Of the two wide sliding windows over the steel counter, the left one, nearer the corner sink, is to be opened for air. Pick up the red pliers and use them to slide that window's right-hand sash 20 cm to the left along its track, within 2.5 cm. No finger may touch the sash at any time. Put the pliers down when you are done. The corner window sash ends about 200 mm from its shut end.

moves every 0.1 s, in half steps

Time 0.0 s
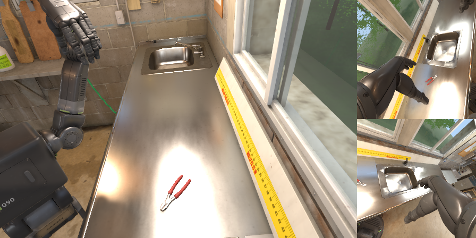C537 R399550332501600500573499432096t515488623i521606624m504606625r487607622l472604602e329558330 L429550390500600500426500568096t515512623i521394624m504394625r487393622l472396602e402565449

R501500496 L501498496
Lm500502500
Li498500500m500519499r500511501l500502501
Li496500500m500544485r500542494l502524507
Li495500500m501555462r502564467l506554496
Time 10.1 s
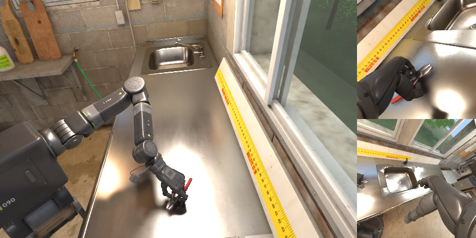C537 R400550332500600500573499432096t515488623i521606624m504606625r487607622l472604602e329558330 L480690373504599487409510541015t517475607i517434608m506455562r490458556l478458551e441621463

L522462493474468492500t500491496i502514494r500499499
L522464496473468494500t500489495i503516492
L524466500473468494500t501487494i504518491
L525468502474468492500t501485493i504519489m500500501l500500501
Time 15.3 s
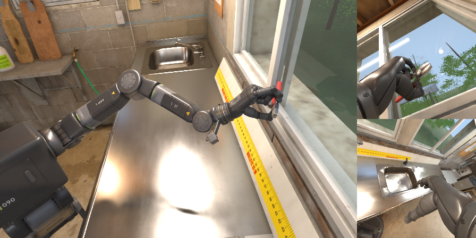C537 R400550332500600500573499432096t515488623i521606624m504606625r487607622l472604602e329558329 L562595380597515483484599499014t519474607i520435608m506455563r490457556l478458551e448599433

L531494533501490506500
L512496542
L498496557
L492494565
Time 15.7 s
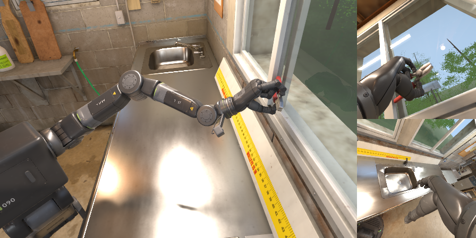C537 R400550331500600500573500432096t515488623i521606624m504606625r487607622l472604602e329558329 L565595388597517485483598499014t521475607i520435608m506455563r490457556l478458551e449600435

L494494573
L498496588
L501500598e482516555
L499500601
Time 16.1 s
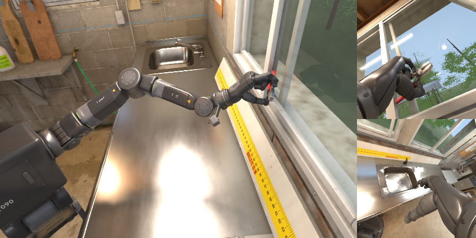C537 R399550331501600500573500432096t515488623i521606624m504606625r487607622l472604602e329558330 L564594401598517486483599499014t521475607i521435608m506455563r490457556l478458551e446602445

L500500599
L499498591
L499496584
R495498497 L498496578
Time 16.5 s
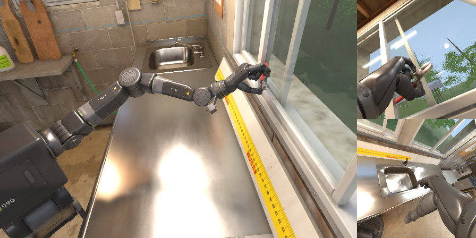C537 R400550332500600500573500432096t515488623i521606624m504606625r487607622l472604602e330558330 L564594416597517486483598499014t521475607i521435608m506455563r490457556l478458551e443607455

L495498582
L496498584
L497498587e485530536
L497498583
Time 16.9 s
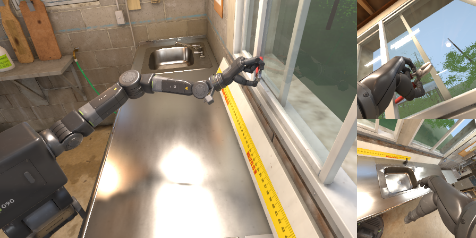C537 R400550331500600500573500432096t515488623i521606624m504606625r487607622l472604602e330558330 L564594430598517486483598499014t521475607i521435608m506455563r490457556l478458551e440613462

L497496568
L496496548
L497496529e498522511
hold
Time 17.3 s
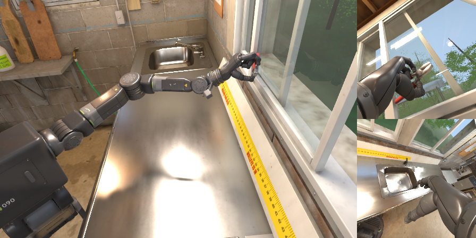C537 R400550331501600500573500432096t515488623i521606624m504606625r487607622l472604602e329558330 L563594437598517486483598499014t521475607i521435608m506455563r490457556l478458551e438617466

hold
hold
hold
L496496499
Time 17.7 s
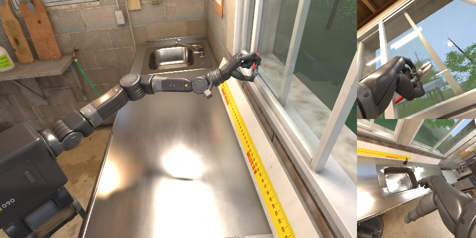C537 R400550331500600500573500432096t515488623i521606624m504606625r487607622l472604602e330558330 L563594437598517486483598499014t521475607i520435608m506455563r490457556l478458551e438618466

L493496488
L482496473
L470496458
L462496457
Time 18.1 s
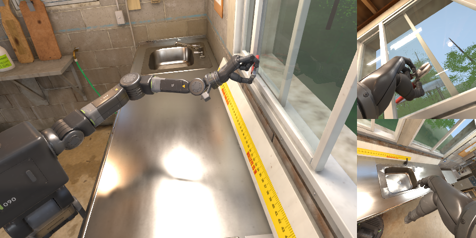C537 R400550332500600500573499432096t515488623i521606624m504606625r487607622l472604602e329558330 L560595433598517486483598498014t520474607i520435608m506455563r490457556l478458551e437618467

L460496463499500502500e490540522
L460500470e493558522
L461502476501500503500e499584516
L461506479499502504500e506618502
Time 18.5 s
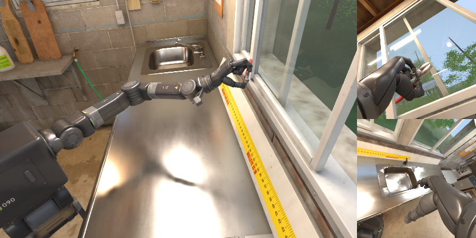C537 R399550331501600500573499432096t515488623i521606624m504606625r487607622l472604602e329558329 L553596427597518486481598497014t520474607i520435608m506455563r490457556l478458551e436628471

L454510476496504507500
L447518471494504508500
L443522473493502510500
L435534468489504517500
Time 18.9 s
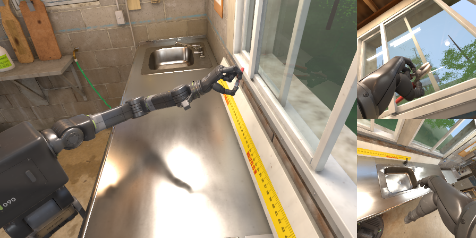C537 R400550332500600500573499432096t515488623i521606624m504606625r487607622l472604602e329558330 L543600422596524482475596492014t520474607i520435608m506455563r490457556l478458551e436648471

L427550462484508523500
L420562458481508528500
L420564458480508530500
L419566455477508530500
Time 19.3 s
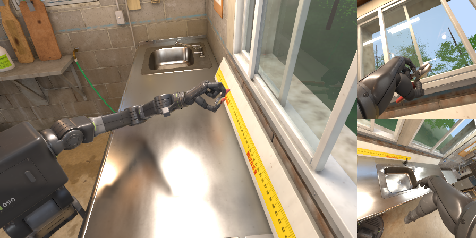C537 R399550332500600500573499432096t515488623i521606624m504606625r487607622l472604602e329558330 L527613414588538473456588481014t520474607i520435608m506455563r490457556l478458551e431660471

L422566454477510530500
L422566452479510531500e476542500
L423568453481512531500e474538502
L428570453485516529500e470538501
